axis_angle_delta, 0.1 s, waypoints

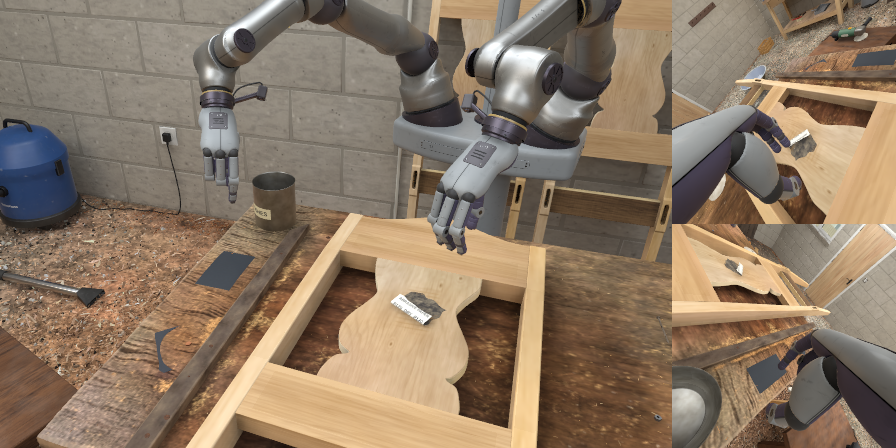R 699 -326 850, 5 -5 -100, 78 62 1, 28, tips 16 17 136, 26 86 138, 6 36 98, -11 30 88. L 702 136 893, -8 3 -100, -94 33 9, 47, tips 17 -20 136, 25 -83 138, 5 -85 137, -15 -86 134. Camera 1432 316 1335, -75 -41 -51, -48 88 1

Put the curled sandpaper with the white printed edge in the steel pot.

right position: 2.2 0.1 -3.0; rotation: 0.05 -0.64 0.77 9.1; gripper: 2.9; thumb: 0.0 -0.1 0.1; index: 0.0 0.1 0.1; middle: 0.0 0.0 -0.1; ring: 0.0 0.1 0.0
left position: 3.6 -0.3 -2.0; rotation: -0.44 -0.67 -0.60 3.4; gripper: 5.2; thumb: 0.0 0.3 0.0; index: 0.0 -0.2 0.0; middle: 0.0 -0.1 0.0; ring: 0.0 0.0 0.0
